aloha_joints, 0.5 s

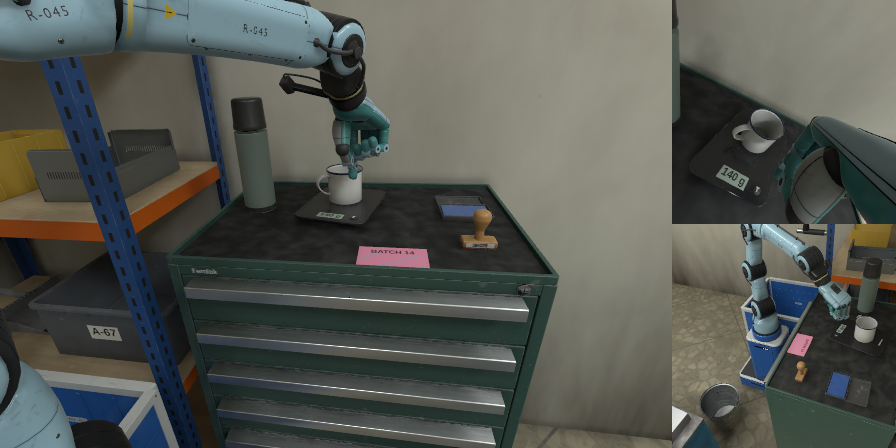R joints -57 -9 15 91 15 48 -25, 516 509 121, 0 0 -100, 26 97 0, 0, tips 25 53 96, 20 57 148, 7 52 89, -12 48 79, -26 46 71. Camera 594 -174 324, -16 89 -42, 99 15 -4
[-0.992, -0.161, 0.257, 1.595, 0.256, 0.846, -0.429, 0.00, 0.025, 0.053, 0.096, 0.020, 0.057, 0.148, 0.007, 0.052, 0.089, -0.012, 0.048, 0.079, -0.026, 0.046, 0.071]

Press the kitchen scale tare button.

[-0.992, -0.189, 0.346, 1.710, 0.308, 0.676, -0.500, 0.00, 0.026, 0.053, 0.096, 0.020, 0.057, 0.148, 0.007, 0.052, 0.088, -0.012, 0.048, 0.079, -0.026, 0.046, 0.071]
